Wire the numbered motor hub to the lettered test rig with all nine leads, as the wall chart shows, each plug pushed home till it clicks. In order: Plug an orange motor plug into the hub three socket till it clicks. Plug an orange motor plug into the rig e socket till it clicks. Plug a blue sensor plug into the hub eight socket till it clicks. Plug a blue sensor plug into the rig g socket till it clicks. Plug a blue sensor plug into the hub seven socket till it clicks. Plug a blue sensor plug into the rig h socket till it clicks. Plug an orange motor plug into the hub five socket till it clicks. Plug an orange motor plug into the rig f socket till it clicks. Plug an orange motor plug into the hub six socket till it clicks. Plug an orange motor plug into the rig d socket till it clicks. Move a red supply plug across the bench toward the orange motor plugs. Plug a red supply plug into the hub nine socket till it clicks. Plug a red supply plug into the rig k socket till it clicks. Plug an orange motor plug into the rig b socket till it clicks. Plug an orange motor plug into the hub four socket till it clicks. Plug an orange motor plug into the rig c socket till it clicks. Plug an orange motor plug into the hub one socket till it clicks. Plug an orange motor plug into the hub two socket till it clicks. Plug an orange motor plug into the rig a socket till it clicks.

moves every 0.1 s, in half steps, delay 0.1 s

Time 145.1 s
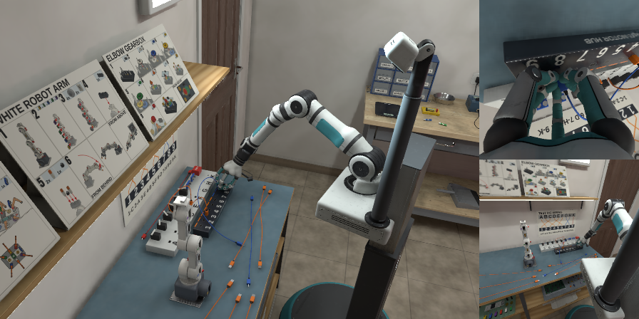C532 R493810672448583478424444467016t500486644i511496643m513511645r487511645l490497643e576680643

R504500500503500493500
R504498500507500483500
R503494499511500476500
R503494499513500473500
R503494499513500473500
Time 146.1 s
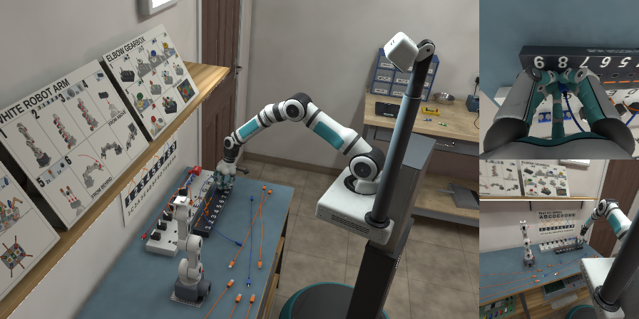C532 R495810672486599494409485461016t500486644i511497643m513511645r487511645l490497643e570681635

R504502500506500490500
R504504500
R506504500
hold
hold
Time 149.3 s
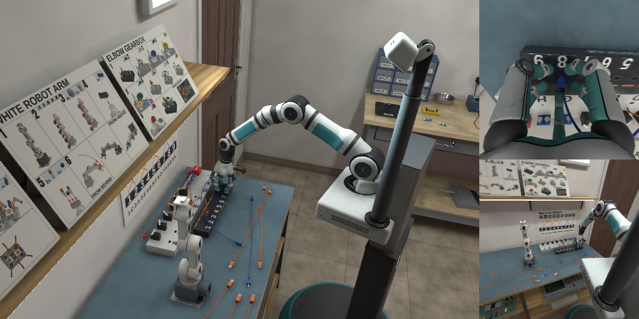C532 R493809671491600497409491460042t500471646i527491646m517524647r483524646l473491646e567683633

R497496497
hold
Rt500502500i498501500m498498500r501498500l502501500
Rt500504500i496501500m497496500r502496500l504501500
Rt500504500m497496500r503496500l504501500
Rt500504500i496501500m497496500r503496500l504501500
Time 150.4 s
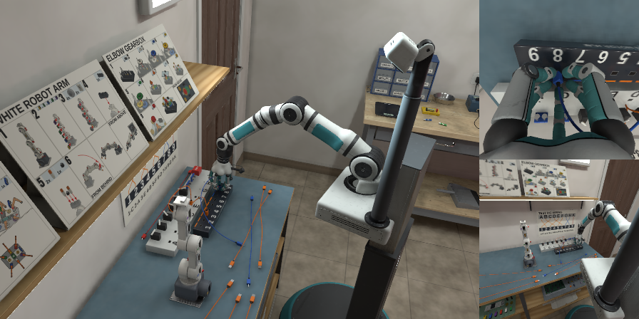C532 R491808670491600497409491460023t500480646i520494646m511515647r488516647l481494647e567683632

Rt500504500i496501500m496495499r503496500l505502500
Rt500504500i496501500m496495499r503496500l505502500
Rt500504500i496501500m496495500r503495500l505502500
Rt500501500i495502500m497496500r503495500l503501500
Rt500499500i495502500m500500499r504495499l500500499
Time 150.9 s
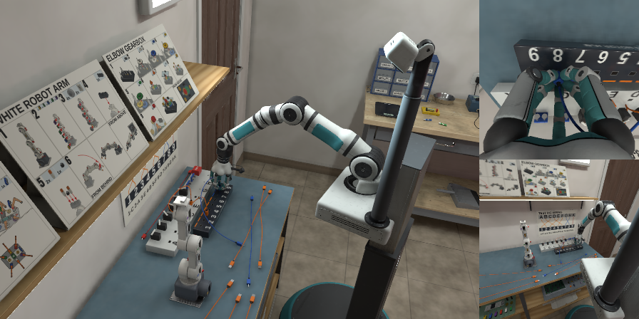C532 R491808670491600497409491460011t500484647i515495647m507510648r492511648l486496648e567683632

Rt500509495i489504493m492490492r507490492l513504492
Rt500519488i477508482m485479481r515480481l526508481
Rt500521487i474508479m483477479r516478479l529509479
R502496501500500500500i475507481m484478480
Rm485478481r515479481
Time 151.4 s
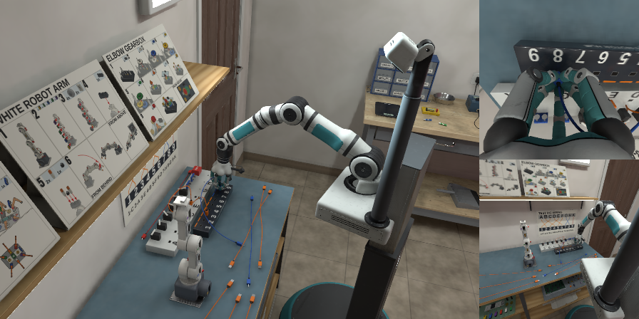C532 R491809670491600497409491460006t500486646i513497646m506508646r494508646l488497646e567683632

R502496501
R504496501l527508481
hold
hold
hold
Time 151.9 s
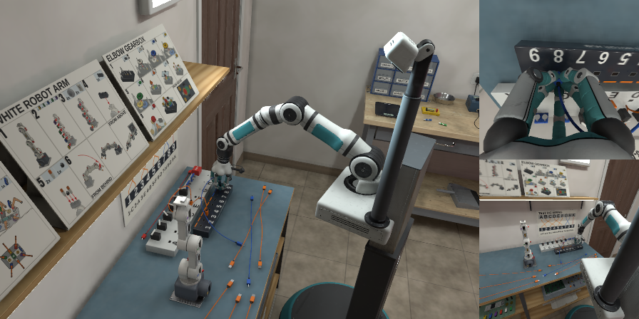C532 R492809670491600497409491460006t500486646i513496646m506508646r494508646l488497646e567683632

hold
hold
Ri475505482m485479482
hold
R502498501
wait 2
R504502500r514479482l527507480
R504506500
R506508500t500521487i473505480m485478481r515478480l529507479
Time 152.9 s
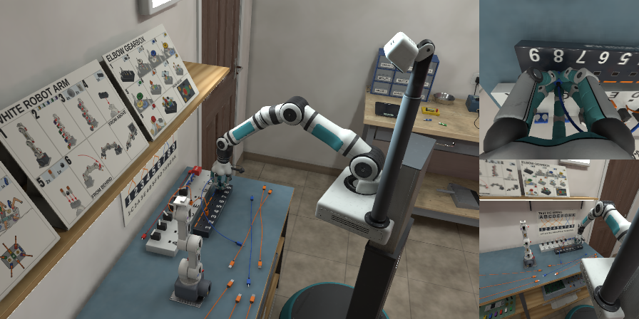C532 R492809670491600497409491460006t500486646i513496646m505508646r494508646l488497646e567683633

R506512500t500523484i470506476m483475477r517475476l532508475
R507514498t500526482i467507473m481473473r519473473l535509471
R507516498t500526481i467510471m479471469r521472469l536511469
R509518499
R509516499i467510471
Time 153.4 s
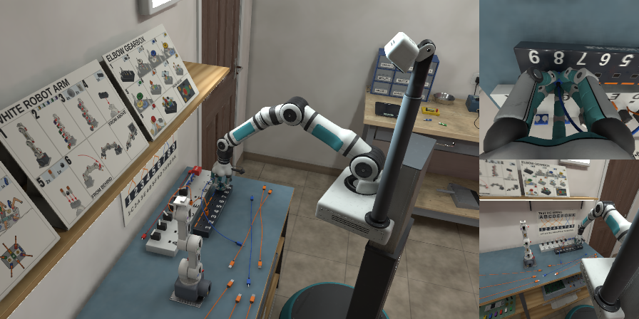C532 R492811670491600497409490460006t500487645i512497645m505508645r495508645l488497646e567684633

R509514499
R507516498
hold
R509516499
hold
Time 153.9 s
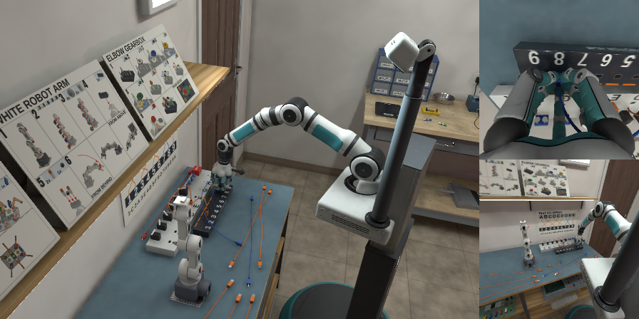C532 R492811670491600497409490460006t500487645i512497645m505508645r495508645l488497646e567684633

hold
R504508500500500500500t500516491i478506485m486480484r513481484l524507484
R503500499t500503499i496501498m497496498r503496498l505501498
R502498501501500503500t500499500i501500500m500501500r500501500l499500500
hold
R504500500500500500500t500500499m500500499r500500499
Rt500500499i500500499m500500499r500500499l500500499
R502498501t500497499i503499499m502502499r498502499l497499499
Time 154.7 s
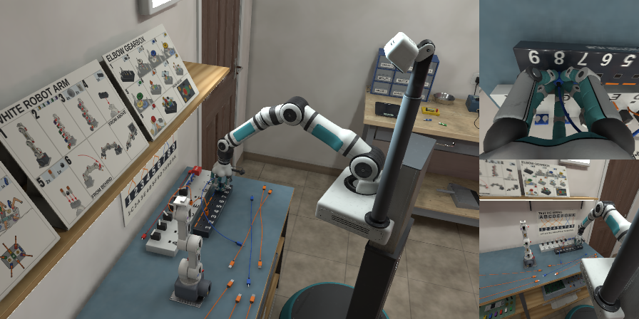C532 R492810670490599498409490461011t500484646i515497646m507510646r493511646l486497647e567683633

R502496501t500491500i508497500m506508500r494507500l491496500
R502494501t500487500i512495500m508510500r493510500l487495499
R504492500t500492501i508496501m507509501l491496501
R504488500t500497501r496505501
R502482501t500499501i503499501m503504501r497504501l497498501
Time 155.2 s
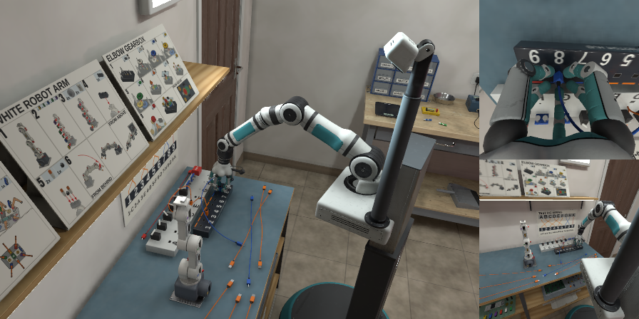C532 R492809670490599498409490461034t500473646i525492646m514519646r486520646l475493646e568682632

R502472501t500496500i505498500m504506500r495506500l495498500
R504462500t500495500i505498501r496505500
R509450499
R514442497
R517436496
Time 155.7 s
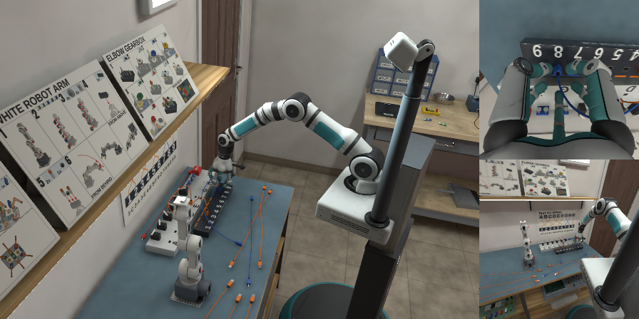C532 R493800670490599498409490460047t500468646i530490647m518525646r482525646l470490646e571675631

R517436496
R517436496
R517442496
R511464498
R506488500
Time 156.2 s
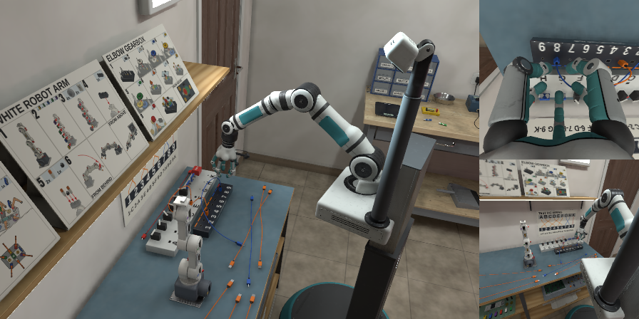C532 R497783669490599498409490460047t500468646i530490647m518526646r481526646l470490646e577664628

hold
hold
R502478494498500499500t500501500i499500500m500499500l501500500
R504460484497498497500t500503499i495502498m498496499r503496499l504501499
R510462457493496491500t500501500i499500500m500499500r500499500l501500500
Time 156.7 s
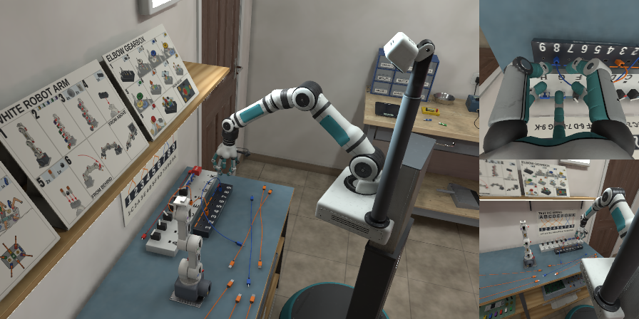C532 R497780668491600497409490460047t500468646i530490647m518526646r481526646l470490646e578662627

R516478425488494482500
R519496407483492478500i502499501
R522512399483490478500
R523522397483490478500r500501500
R525528396483490478500
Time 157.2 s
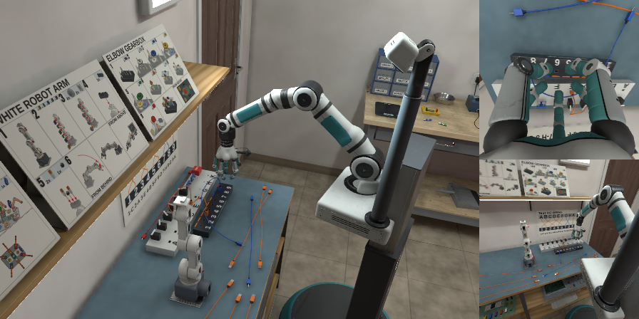C532 R501779645508599485411500455045t500469646i529490647m518525646r482524646l471490646e575662619

R526532399483492478500
R526536401485492479500
R526538401484492481500
R528538401484492481500
R531540405486492482500
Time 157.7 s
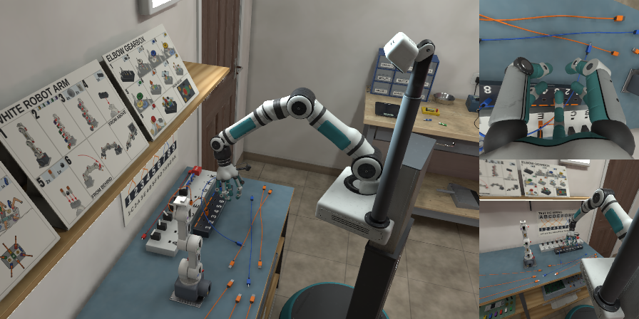C532 R508788617529592472416510447045t500469646i529490647m518525646r482525646l471490646e567668612

R531546405486492482500
R529552408486492482500
R529556415486492482500
R526562428487494484500
R521562446490496487500
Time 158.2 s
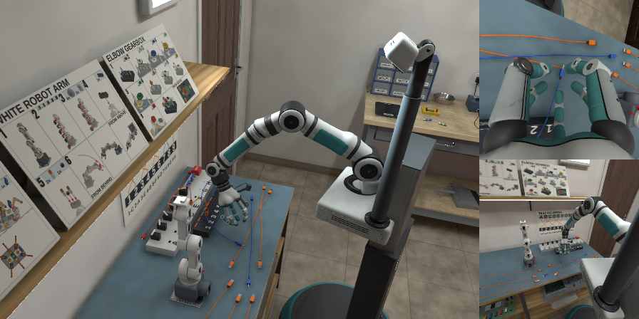C532 R516802592547581464423518439045t500469646i529490647m518525646r482525646l471490646e558681603

R514552469494498493500
R510538487
R506520496498500499500
hold
hold
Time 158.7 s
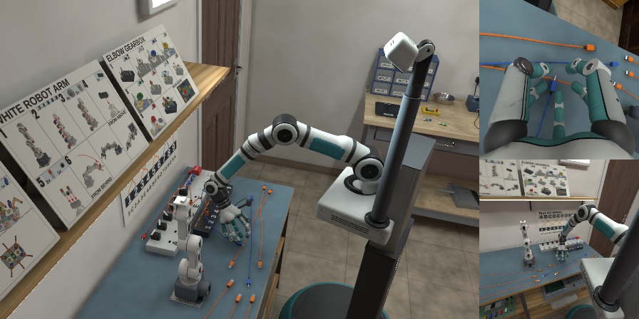C532 R519813585552577462425519437045t500469646i529490647m518525646r482525646l471490646e555689602

hold
R500508494
R499520485501500503500
R501524487
R501520496t500501500i498501500m499499500r501499500l501500500
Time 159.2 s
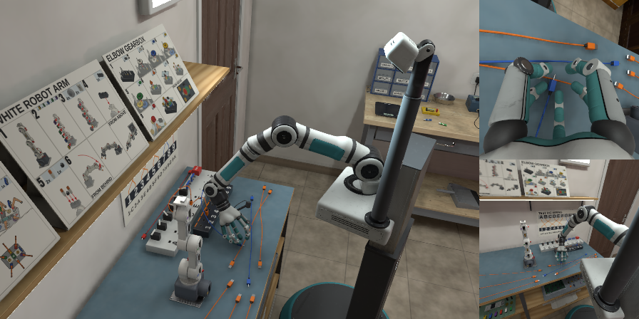C532 R518816583551577462425519437045t500469646i529490647m518525646r482525646l471490646e554692600

R501512503t500505500i495502500m497497500r503496500l504502500
R500506504t500508500i491503500m495494500r505493500l507503500
R499502504t500510500i489503499m494492500r506491500l510503500
R499502502t500511500i489504499m493491500r507491500l511503500
R499500502i494502500m494491500r504494500l510503500
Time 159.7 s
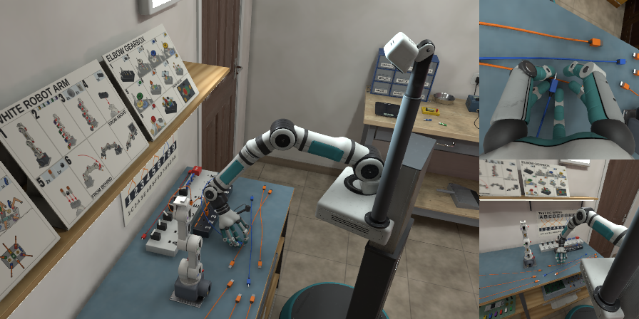C532 R518819584551577462425519437026t500480647i519494647m513517647r488518647l480493647e553694601

R500500504i495502500m497496500r503495500l499500500
R500500504t500501499i499500499m499499499r501497498l502502498
R499502502t500503498i495502497m498497497r503493496l506504496
R497502501t500504498i494502496m497495496r504492495l509505496
R499502502m497495497l508505496
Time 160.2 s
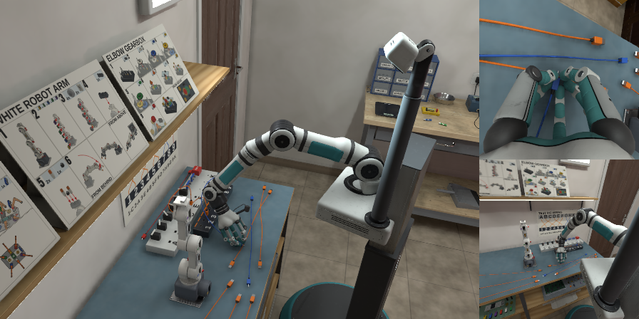C532 R517820584551577462425519437015t500485645i513496645m509512645r492515646l484492646e553696601

R501500503t500502499
R500500504
hold
R502496501
R501484498
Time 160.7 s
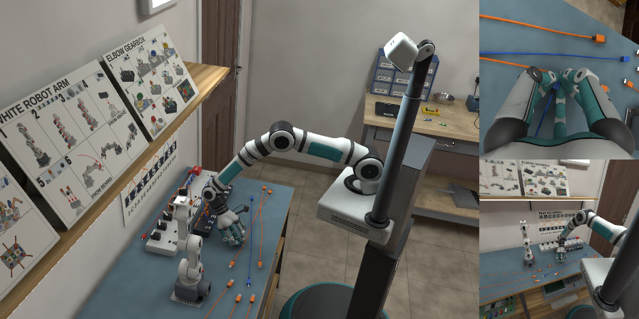C532 R516821585551577462425519437011t500487645i511496644m507509644r493515645l486492645e553696602

R503472499
R502462501
R502456501
R502460501
R504470501
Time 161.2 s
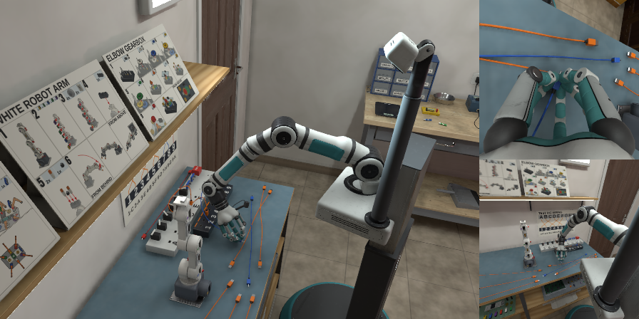C532 R516812585551578462425518437011t500487645i511496644m507509644r493515645l486492645e555689601

R502484501
hold
R503498499
hold
R504494501r501492497l504506497
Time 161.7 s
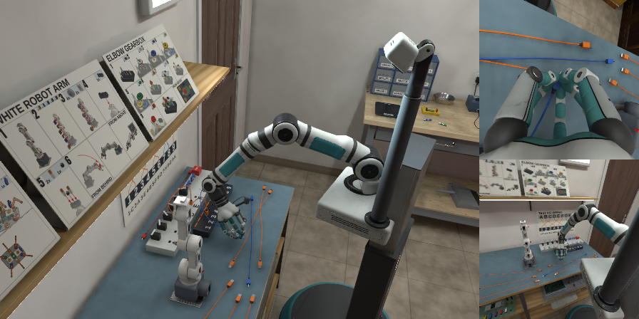C532 R516810585551577462425519437011t500487645i511496644m507509644r493515645l486492645e555688601

R502480505502500501500
R499460513503502503500
R497444531512504509500
R494438554520504514500
R491440572526506516500
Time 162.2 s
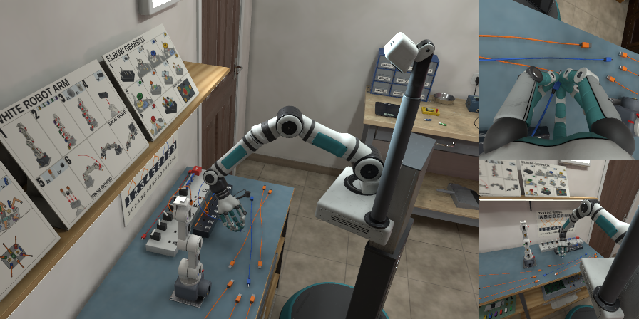C532 R515798594543585470421519441011t500487645i511496644m507509644r494515646l486492645e560676602

R486446585527508519500
R484454592529508520500
R483460594531508520500
R481468593530506522500l504506498
R476472594530506522500
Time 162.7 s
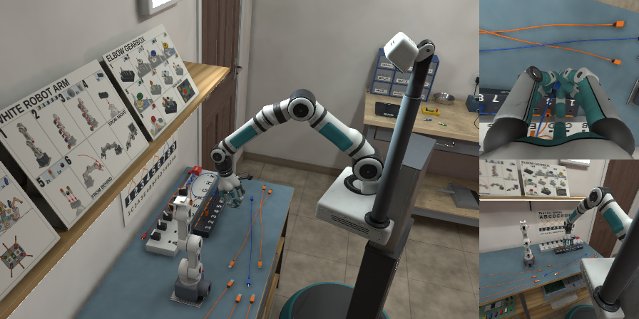C532 R509788619524597492414517452011t500487645i511496644m507509644r494515646l486492646e570663607

R472478594530508522500
R466484592529508524500r500492497l504506497
R460492587529506524500
R452496584529506524500
R446502580529506526500
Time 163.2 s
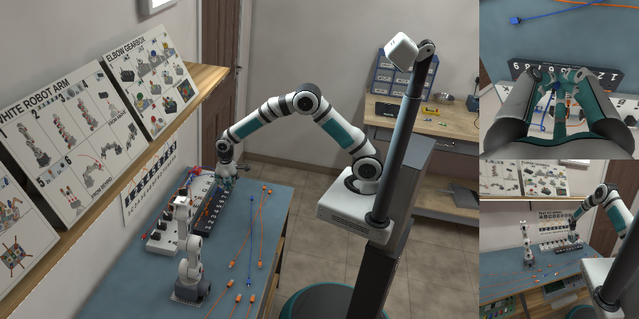C532 R498785642505599514408510461011t500487645i511496644m507509644r493515646l486492646e573660611

R441508576526506527500
R438516572525506529500
R432524570524504531500
R429534562524502531500
R430544552523504530500
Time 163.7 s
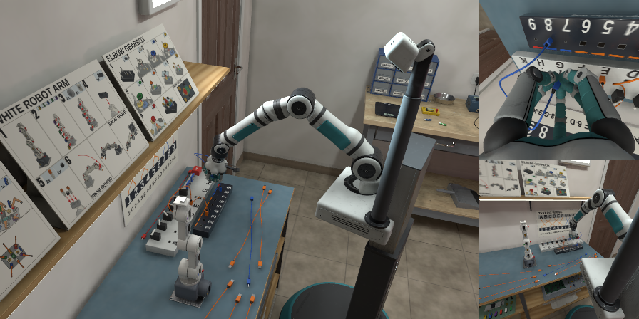C532 R479790663481591537406494466011t500487645i511496644m507509644r493515646l486492646e568669615

R441556537518502526500
R453560522514500520500
R472552511508500514500
R490540503503500508500
R500522500
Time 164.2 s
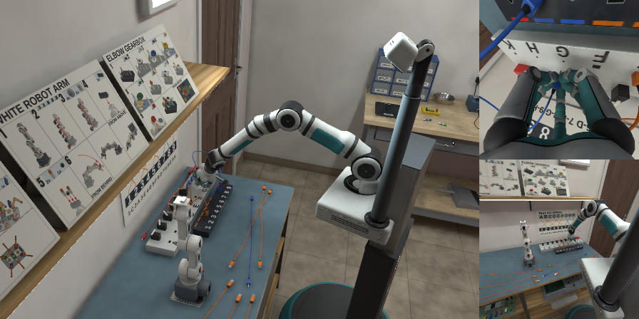C532 R468804669468583546407483466011t500487645i511496644m507509644r493515646l486492646e561683617

R503506499502500501500
hold
hold
hold
hold
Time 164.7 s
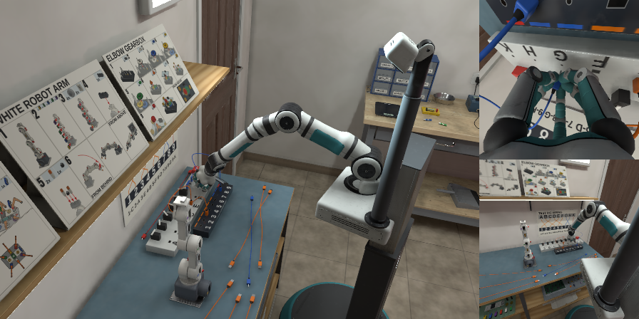C532 R468805669468583546407483466011t500487645i511496644m507509644r493515646l486492646e560684617

R502498501
hold
hold
R506506500499500502500
R510516502
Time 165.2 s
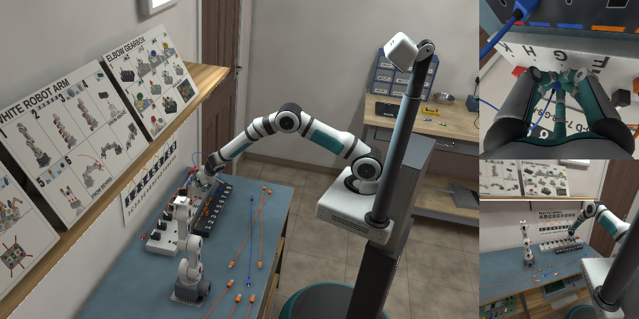C532 R468805669468583546407482466011t500487645i511496644m507509644r493515646l486492646e560684617

R507516505
R500510504
R496504505
R496502505
R498500506
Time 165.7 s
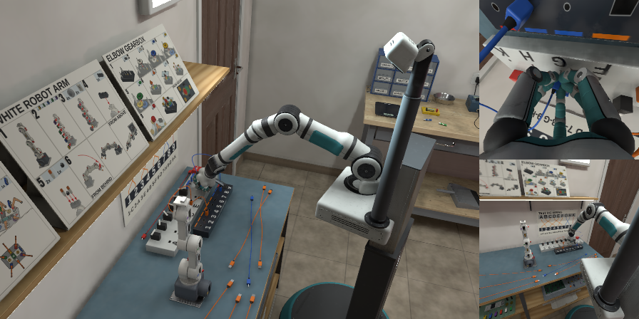C532 R468809670467583546407482466011t500487645i511496644m507509644r493515646l486492646e559687618

R499500504
R499500504
R499502502
hold
R502500501
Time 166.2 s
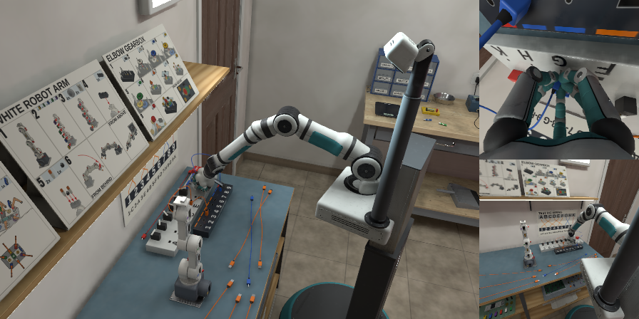C532 R467809670467583546407482466011t500487645i511496644m507509644r493515646l486492646e559688618

R504500501l504507497
hold
R504502500
R503502499498500499500
R504500500493500495500
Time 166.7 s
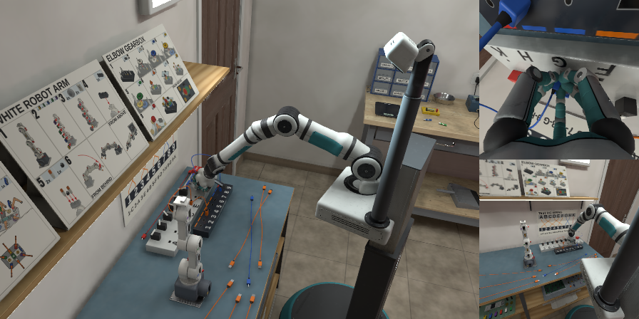C532 R467810670467583546407482466011t500487644i511496644m507509644r493515646l486492646e559688618

R504498501488500491500
R503496503482500486500
R506496502476500484500r501493497l505505497
R504494500474500484500m499499499
R504496500475500482500
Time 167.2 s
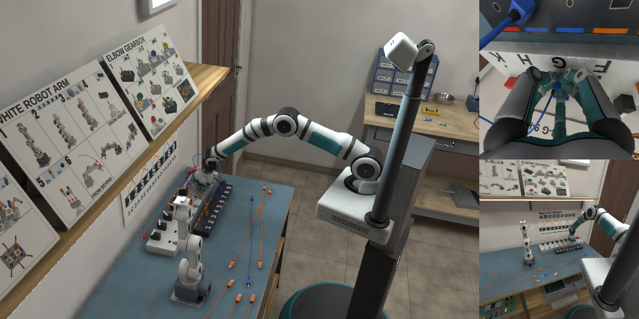C532 R468809670479593531406488469011t500487644i511496644m507509644r494515646l486492645e559691622

R503496499476500484500
R503498499486500492500
R502498501494500498500
hold
Rt500499501i501500501m501501501r499495499l501504499
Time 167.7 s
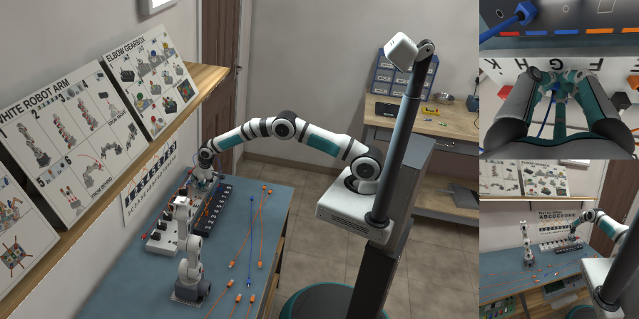C532 R468809670486597520405492470011t500487644i511496644m507510643r494515646l487492645e559696624

Rr499496499
hold
R504498501493500495500t500502499i497501499m499498499r501493497l505505497
R504498501487500489500i497501498
R503500503484498487500
